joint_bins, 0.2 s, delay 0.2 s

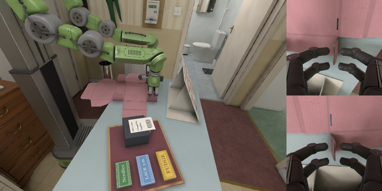R joints -5 21 38 27 41 -102 -54, 605 -113 74, 0 15 -99, -1 99 15, 23, tips 18 -19 131, 18 19 131, -18 19 131, -18 -19 130. L joints -5 21 38 27 41 -103 -54, 604 116 74, 0 -15 -99, 0 99 -15, 18, tips 18 18 129, 18 -17 129, -18 -17 130, -18 17 129. Torso joints 807. Base. Camera 505 -767 553, 6 79 -61, 100 -3 6

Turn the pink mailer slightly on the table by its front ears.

128 128 128 128 127 128 128 45 128 128 128 128 128 128 128 128 128 128 128 128 127 128 128 128 126 128 129 44 128 128 128 128 128 128 128 128 128 128 128 128 128 128 128 128
